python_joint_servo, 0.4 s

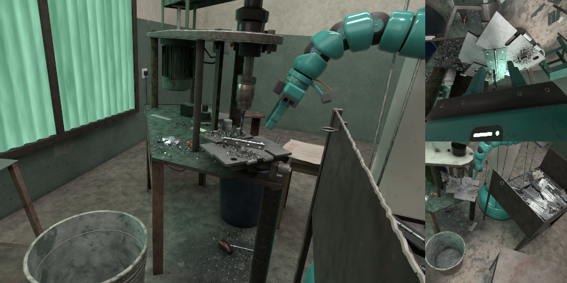R joints 117 -9 15 32 34 -24 -17, 16 -463 702, 6 -42 -91, 99 13 0, 48. Torso joints 762. Camera 757 -403 898, -90 -28 -35, -32 95 7
arm.servo_j([2.035, -0.151, 0.257, 0.555, 0.591, -0.425, -0.304])
arm.gripper.move(0.048)
torso.move(0.762)

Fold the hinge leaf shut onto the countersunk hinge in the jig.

arm.servo_j([1.838, -0.147, 0.141, 0.529, 0.288, -0.405, -0.145])
